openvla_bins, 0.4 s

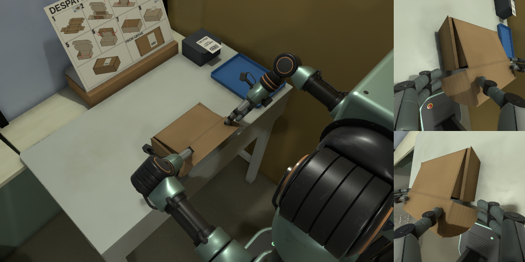R 115 -42 1079, -63 63 46, 41 -24 88, 66, tips 0 -42 145, 12 41 147, -12 41 146. L -54 93 971, 19 -3 98, 73 -67 -16, 66, tips 0 43 145, 12 -41 147, -12 -41 147. Base. Camera 926, 3 -60 -80

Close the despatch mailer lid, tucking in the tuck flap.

129 146 151 125 130 126 134 128 128 128 128 128 128 128 128 128 128 147 152 125 132 126 133 128 128 128 128 128 128 128 128 128 128 128 128
